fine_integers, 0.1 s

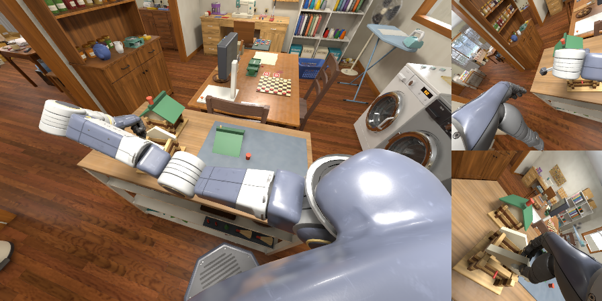R 605 70 222, -6 -20 -98, 81 -58 7, 11, tips 15 33 124, 24 59 126, 7 59 126, -10 42 57, -22 41 51. L 465 307 427, 0 0 -100, -100 0 0, 96, tips 15 12 123, 21 -106 124, 4 -106 125, -13 -107 122, -28 -104 102. Base. Head -28 51. Camera 101 -32 646, 55 -30 -78, -47 -88 0
60540,6995,22233,26527,13546,-2178,1095,1482,3317,12442,2353,5901,12555,692,5923,12567,-1035,4212,5652,-2175,4117,5141,46504,30744,42692,22195,-22188,7,9600,1508,1205,12307,2107,-10567,12423,401,-10620,12530,-1250,-10688,12155,-2810,-10438,10221,0,0,0,-4929,8947

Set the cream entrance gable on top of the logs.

60652,7288,20549,26628,13610,-2174,0,1700,4960,11848,2182,5080,12279,617,5098,12227,-1056,4234,5632,-2101,4034,5213,46519,30637,42714,22200,-22194,4,9600,1509,1205,12307,2107,-10567,12423,401,-10621,12530,-1250,-10688,12155,-2811,-10438,10221,-9,9,0,-4908,8934
